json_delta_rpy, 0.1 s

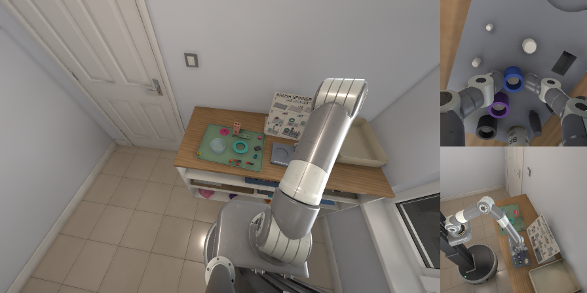R 542 -313 910, 4 1 -100, 97 23 4, 22, tips 0 -24 175, 30 95 176, 0 21 178, -30 96 176. Base. Camera 11 166 1723, 56 7 -83, 13 -99 0

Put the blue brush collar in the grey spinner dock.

{"arm": {"grip": 0.05, "thumb": {"thumb_x": 0.0, "thumb_y": -5.0, "thumb_z": 0.0}, "middle": {"middle_x": 0.0, "middle_y": 6.0, "middle_z": 2.0}}}
